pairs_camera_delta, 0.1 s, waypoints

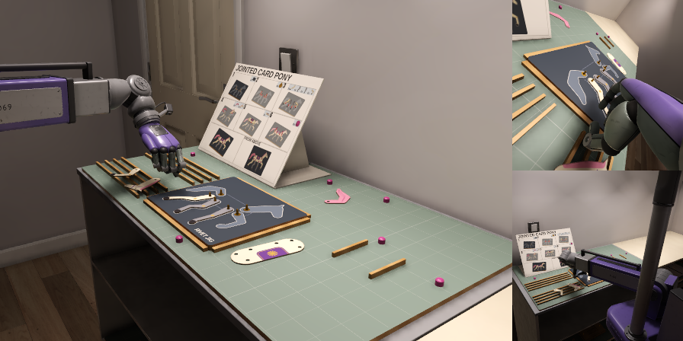R -209 15 1179, 4 96 28, 68 18 -71, 10, tips 18 27 104, 17 69 105, 7 36 87, -8 32 78, -18 32 70. Base. Camera 452, 0 -94 -33

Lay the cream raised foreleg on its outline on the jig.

position x=-79 y=-26 z=+76 rotation rx=+1.0 ry=-22.9 rz=-7.2 grip=+1 thumb thumb_x=+0 thumb_y=+0 thumb_z=+0 index index_x=+0 index_y=-1 index_z=+0 middle middle_x=+0 middle_y=+0 middle_z=+0 ring ring_x=+0 ring_y=+0 ring_z=+0 little little_x=+0 little_y=+0 little_z=+0 | base forward=+0 left=+0 turn_left=+0.0
